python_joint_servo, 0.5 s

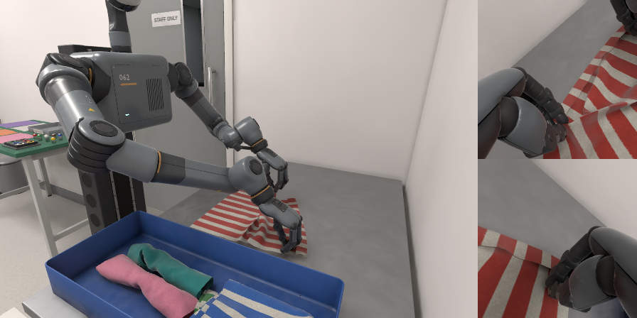R joints 57 33 -83 80 25 -54 83, 655 -40 816, 3 0 -100, 100 2 3, 0, tips 15 45 122, 24 52 124, 6 51 124, -13 48 121. L joints 13 39 -39 117 8 -74 54, 536 158 873, 3 0 -100, -100 -1 -3, 0, tips 16 -44 121, 24 -57 124, 6 -56 123, -13 -53 121. Torso joints 688. Base. Camera 834 -623 1260, -46 83 -32, 87 49 0
right.servo_j([1.003, 0.580, -1.453, 1.404, 0.433, -0.951, 1.454])
right.gripper.move(0.000)
right.move_thumb(0.015, 0.045, 0.122)
right.move_index(0.024, 0.052, 0.124)
right.move_middle(0.006, 0.051, 0.124)
right.move_ring(-0.013, 0.048, 0.121)
left.servo_j([0.225, 0.689, -0.681, 2.046, 0.146, -1.290, 0.935])
left.gripper.move(0.000)
left.move_thumb(0.016, -0.044, 0.121)
left.move_index(0.024, -0.057, 0.124)
left.move_middle(0.006, -0.056, 0.123)
left.move_ring(-0.013, -0.053, 0.121)
torso.move(0.688)
base.move(0.000, 0.000, 0.000)

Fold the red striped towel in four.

right.servo_j([1.029, 0.523, -1.446, 1.264, 0.488, -0.888, 1.389])
right.move_thumb(0.019, 0.065, 0.113)
right.move_index(0.023, 0.039, 0.119)
right.move_middle(0.006, 0.045, 0.121)
left.servo_j([0.228, 0.688, -0.682, 2.043, 0.148, -1.289, 0.934])
left.move_thumb(0.019, -0.059, 0.114)
left.move_index(0.023, -0.046, 0.120)
left.move_middle(0.006, -0.053, 0.122)
